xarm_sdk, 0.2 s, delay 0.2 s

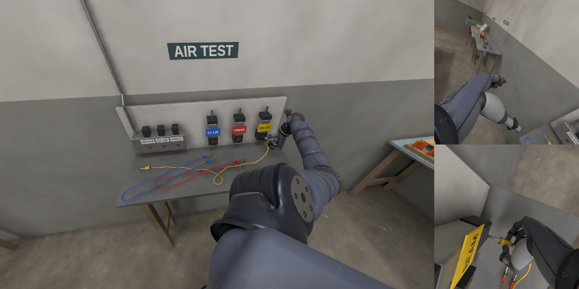R 143 -777 76, 80 14 -58, -52 -33 -79, 2, tips 18 34 107, 18 57 108, 6 45 63, -10 43 56, -22 42 51. L 551 77 358, 48 -73 -50, -84 -54 -2, 96, tips 15 12 123, 21 -106 124, 4 -106 125, -13 -107 122, -28 -104 102. Base. Head -63 40. Camera 89 -76 609, 35 -68 -64, -89 -46 0
right.set_servo_cartesian([143.1, -776.8, 76.1, -126.4, -10.9, -72.1])
right.set_gripper_position(21)
right.move_thumb(17.7, 33.5, 106.7)
right.move_index(18.5, 56.9, 107.6)
right.move_middle(6.3, 44.9, 62.6)
right.move_ring(-10.2, 43.3, 56.0)
right.move_little(-21.7, 41.8, 50.9)
left.set_servo_cartesian([551.4, 76.7, 358.4, -178.1, -60.3, -58.8])
left.set_gripper_position(850)
left.move_thumb(15.0, 12.0, 123.1)
left.move_index(21.1, -105.7, 124.2)
left.move_middle(4.0, -106.2, 125.3)
left.move_ring(-12.6, -106.9, 121.5)
left.move_little(-28.2, -104.4, 102.2)
base.move(0.0, 0.0, 0.0)
head.move(-62.6, 39.9)

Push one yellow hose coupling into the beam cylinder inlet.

right.set_servo_cartesian([149.3, -784.8, 76.4, -126.3, -11.4, -72.1])
right.set_gripper_position(0)
right.move_thumb(19.2, 44.6, 100.7)
right.move_index(20.4, 46.8, 101.7)
right.move_middle(6.3, 45.7, 62.2)
right.move_ring(-10.4, 43.7, 55.3)
right.move_little(-21.3, 41.7, 51.0)
left.set_servo_cartesian([551.6, 76.9, 358.3, -178.1, -60.2, -58.9])
base.move(0.1, 0.0, 0.0)
